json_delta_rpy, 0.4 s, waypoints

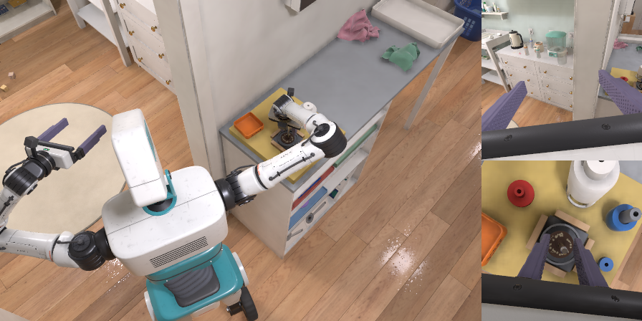R 328 -577 107, 21 -26 -94, -77 -63 0, 42. L 373 133 477, 70 -65 -29, -66 -75 9, 128. Base. Camera -515 -32 1413, 51 -20 -84, -41 -91 -4

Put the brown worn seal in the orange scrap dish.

{"right": {"position": {"x": 0.3, "y": 0.6, "z": -34.6}, "rotation": {"roll": -0.1, "pitch": -0.2, "yaw": 0.0}}}
